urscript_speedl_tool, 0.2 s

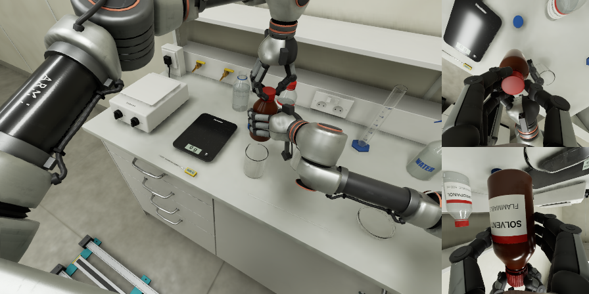R 131 418 510, -36 38 85, -92 0 -39, 65, tips 0 -45 145, 23 37 147, 0 38 147, -23 37 147. L 136 335 517, 0 100 1, 100 0 6, 32, tips 0 22 143, 23 -14 144, 0 -28 147, -23 -15 145. Base. Camera 593, 0 74 67, 100 0 0

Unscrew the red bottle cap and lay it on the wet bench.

speedl(in_tool([0.000, 0.000, 0.000, 0.00, 0.00, 0.00]), a=5) # right
rq_move(153) # right
set_thumb([0.000, 0.000, 0.000]) # right
set_index([0.000, 0.000, 0.000]) # right
set_middle([0.000, 0.000, 0.000]) # right
set_ring([0.000, 0.000, 0.000]) # right
speedl(in_tool([0.005, -0.003, 0.002, 0.03, 0.02, -1.98]), a=5) # left
rq_move(220) # left
set_thumb([0.000, 0.000, 0.000]) # left
set_index([0.000, 0.000, 0.000]) # left
set_middle([0.000, 0.000, 0.000]) # left
set_ring([0.000, 0.000, 0.000]) # left
set_base([0.000, 0.000, 0.00])
